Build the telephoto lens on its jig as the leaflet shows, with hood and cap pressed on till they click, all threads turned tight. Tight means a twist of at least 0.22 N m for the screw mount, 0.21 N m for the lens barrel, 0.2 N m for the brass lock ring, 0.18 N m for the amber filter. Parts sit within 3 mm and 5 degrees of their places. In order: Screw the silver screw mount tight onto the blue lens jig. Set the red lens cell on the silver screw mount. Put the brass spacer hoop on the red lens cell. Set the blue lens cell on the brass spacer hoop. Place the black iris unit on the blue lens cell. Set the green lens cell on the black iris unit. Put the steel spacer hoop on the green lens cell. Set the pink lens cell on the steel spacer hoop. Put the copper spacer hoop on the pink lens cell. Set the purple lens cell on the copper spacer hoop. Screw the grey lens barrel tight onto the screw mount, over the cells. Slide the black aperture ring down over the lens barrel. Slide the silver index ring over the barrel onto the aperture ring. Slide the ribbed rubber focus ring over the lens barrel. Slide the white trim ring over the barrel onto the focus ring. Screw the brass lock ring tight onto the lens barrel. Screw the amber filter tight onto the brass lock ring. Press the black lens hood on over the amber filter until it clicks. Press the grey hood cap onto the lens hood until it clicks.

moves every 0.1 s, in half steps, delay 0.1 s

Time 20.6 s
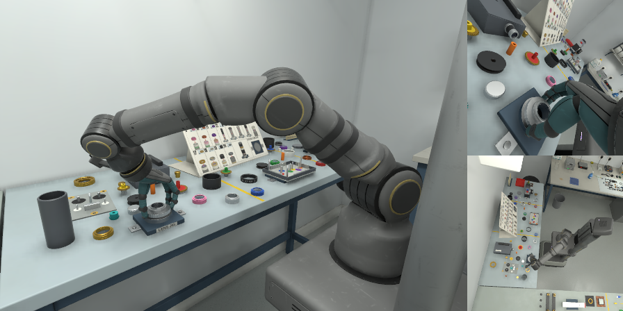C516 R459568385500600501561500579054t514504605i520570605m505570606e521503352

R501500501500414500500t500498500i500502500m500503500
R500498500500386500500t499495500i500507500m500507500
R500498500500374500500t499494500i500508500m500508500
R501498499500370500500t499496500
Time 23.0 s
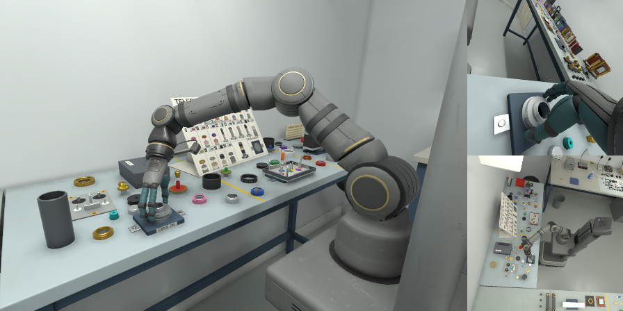C516 R458568384499600500491500400068t513499605i520579605m505580606e533504398

R503500500500446497500
R503500500
hold
hold
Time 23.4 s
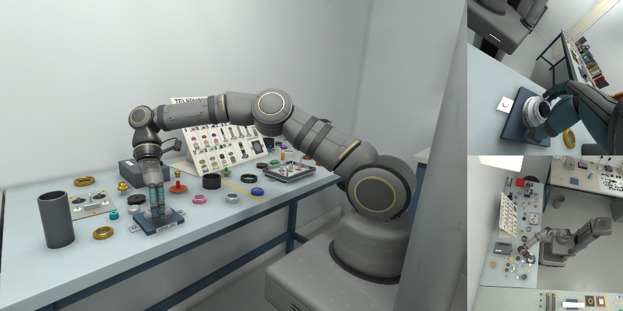C516 R458568384500600500533500405068t513499605i520579605m505580606e524514396

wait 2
R501498501t500501500i500498500m500499500
Rt500504500i500495500m500496500
Rt500504500
Rt500504500i500495500m500496500
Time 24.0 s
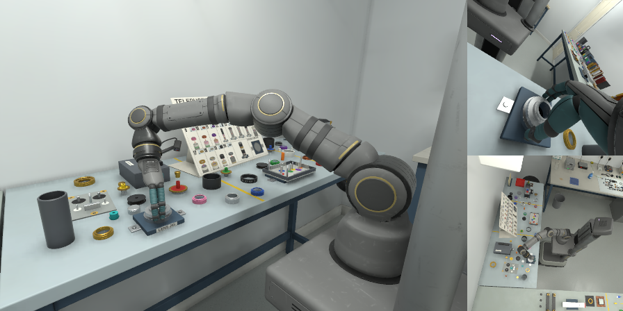C516 R458568384500600500533500405064t513501605i520576605m505578606e524514396

Rt500504500i500495500m500495500
Rt500504500i500495500
Rt500504500i500499500m500495500
Rt500504500m500495500
Rt500502500i500498500m500499499
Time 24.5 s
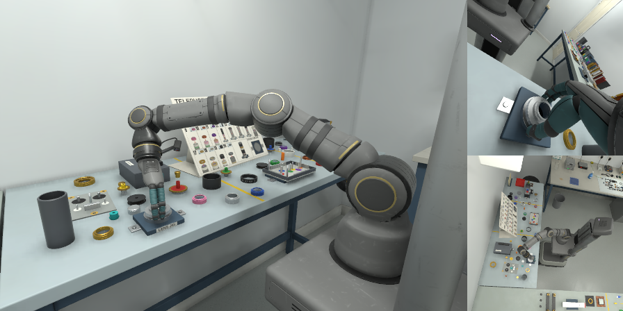C516 R458568384500600500533500405054t513506605i520572605m505572606e524514396

Rt500513500i500492500m500494499
Rt501523497i499487499m500489497
Rt501528495i499485498m500486497
R501498501500502500500
R501498501500532500500t501527495i499485499m500485497
R500498500500574500500
R500498500499608501500
